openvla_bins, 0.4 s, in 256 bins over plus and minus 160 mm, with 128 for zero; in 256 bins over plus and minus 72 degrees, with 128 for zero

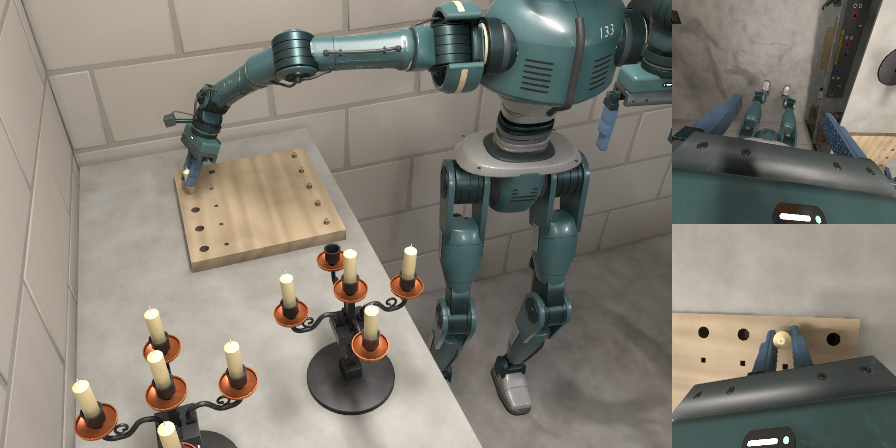R -358 -110 1492, -38 85 37, -53 -53 67, 19. L 486 -136 984, 2 78 63, -99 8 -7, 110. Base. Camera 1780, -2 -78 -63

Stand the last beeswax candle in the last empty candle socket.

152 124 87 128 121 122 0 128 128 128 128 128 128 255 128 128 128
